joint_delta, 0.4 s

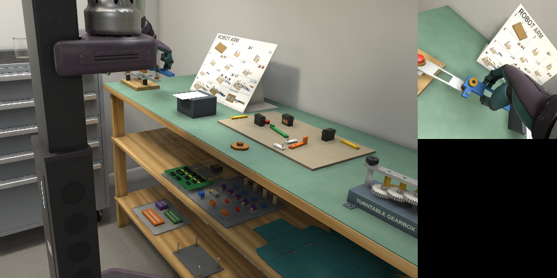R joints -55 69 12 64 114 -47 -74, 460 524 976, 0 -1 -100, 100 -3 0, 24, tips 14 26 124, 24 65 125, 7 66 125, -10 43 56, -22 42 51. Torso joints 876. Base. Camera -308 -997 1301, 53 77 -36, 83 -55 4

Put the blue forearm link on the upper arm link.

R500501498500496505506485t503523493i498489497m499488495r500500500l501500500
